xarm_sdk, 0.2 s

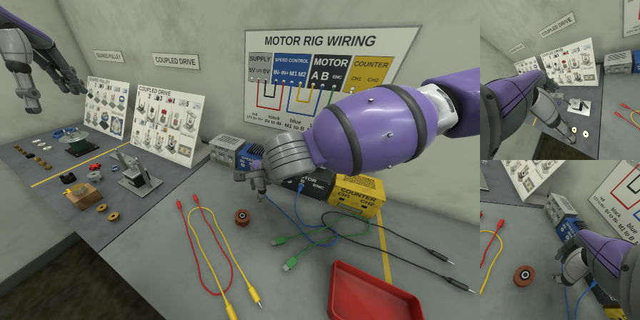R 490 -125 93, 0 0 -100, 100 -6 0, 28, tips 15 25 124, 24 69 125, 6 69 125, -10 40 66. L 544 251 362, 0 -1 -100, -100 0 0, 96, tips 15 12 123, 21 -106 124, 4 -106 125, -13 -107 122. Base. Camera 184 -15 443, 79 -15 -59, -18 -98 0
right.set_servo_cartesian([490.4, -124.8, 92.6, 179.9, -0.1, 86.4])
right.set_gripper_position(252)
right.move_thumb(14.9, 25.2, 124.2)
right.move_index(24.2, 68.6, 125.0)
right.move_middle(6.4, 68.6, 125.1)
right.move_ring(-9.9, 40.4, 66.0)
left.set_servo_cartesian([543.8, 251.2, 362.2, 180.0, -0.3, -90.1])
left.set_gripper_position(850)
left.move_thumb(15.1, 12.0, 123.1)
left.move_index(21.1, -105.7, 124.2)
left.move_middle(4.0, -106.2, 125.3)
left.move_ring(-12.5, -106.9, 121.5)
base.move(0.0, 0.0, 0.0)

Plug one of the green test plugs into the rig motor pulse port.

right.set_servo_cartesian([489.5, -124.9, 93.0, 179.8, -0.1, 86.4])
right.move_thumb(15.1, 25.3, 124.2)
right.move_index(24.1, 68.2, 125.0)
right.move_middle(6.3, 68.4, 125.1)
right.move_ring(-9.9, 40.0, 65.3)
left.set_servo_cartesian([542.5, 250.7, 363.0, 180.1, -0.2, -90.0])
base.move(-27.8, -30.3, 2.3)
